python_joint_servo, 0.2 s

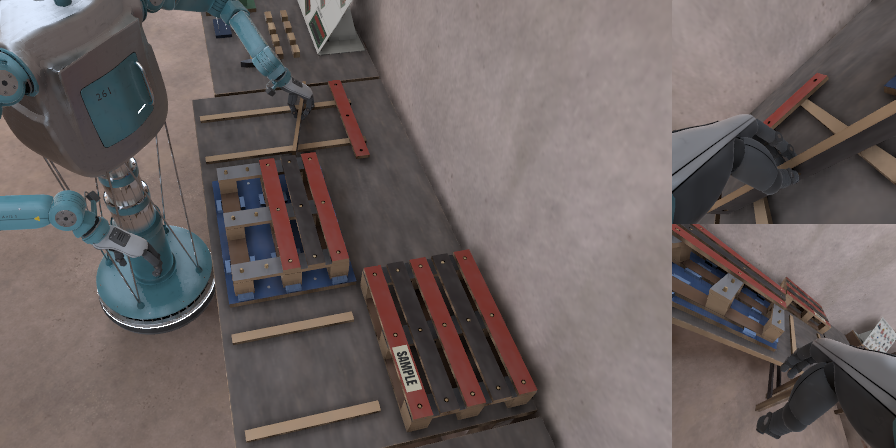R joints 32 76 -48 121 51 -48 33, 420 -320 148, 0 1 -100, 95 30 0, 70, tips 15 4 125, 21 89 126, 4 89 125. L joints 10 66 -31 108 24 -65 83, 417 443 63, 1 -6 -100, -77 -64 3, 6, tips 13 -33 124, 26 -52 125, 5 -58 125. Torso joints 418. Base. Camera 1136 -771 1245, -26 57 -78, 88 47 5
right.servo_j([0.560, 1.328, -0.838, 2.112, 0.891, -0.834, 0.568])
right.gripper.move(0.070)
right.move_thumb(0.015, 0.004, 0.125)
right.move_index(0.021, 0.089, 0.126)
right.move_middle(0.004, 0.089, 0.125)
left.servo_j([0.171, 1.157, -0.540, 1.892, 0.416, -1.142, 1.443])
left.gripper.move(0.006)
left.move_thumb(0.013, -0.033, 0.124)
left.move_index(0.026, -0.052, 0.125)
left.move_middle(0.005, -0.058, 0.125)
torso.move(0.418)
base.move(0.000, 0.000, 0.000)

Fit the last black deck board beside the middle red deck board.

left.servo_j([0.212, 1.183, -0.533, 1.837, 0.607, -1.151, 1.336])
left.gripper.move(0.000)
left.move_thumb(0.018, -0.062, 0.113)
left.move_index(0.019, -0.037, 0.117)
left.move_middle(0.005, -0.048, 0.121)
